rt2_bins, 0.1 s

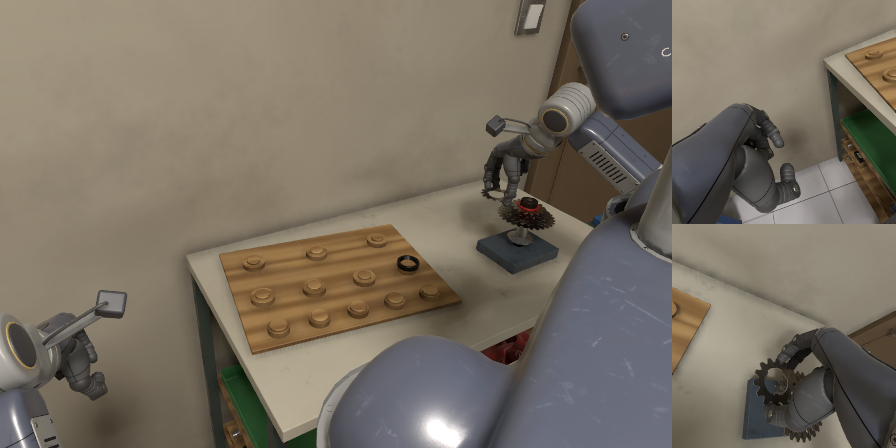R 420 -466 968, 2 1 -100, 83 -55 1, 52, tips 15 13 124, 24 81 126, 6 79 125, -10 43 56, -22 42 51. L 502 302 913, 6 -33 -94, -98 15 -11, 11, tips 17 -28 107, 18 -65 108, 6 -44 74, -10 -40 66, -21 -39 60. Base. Camera -21 383 1405, 63 -58 -51, -66 -75 4

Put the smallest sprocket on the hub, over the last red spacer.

0 122 113 129 128 128 128 155 128 128 128 128 128 128 128 128 128 128 128 128 128 128 128 128 128 128 128 128 128 225 128 128 128 128 128 128 128 128 128 128 128 128 128 128 128 128 128 128
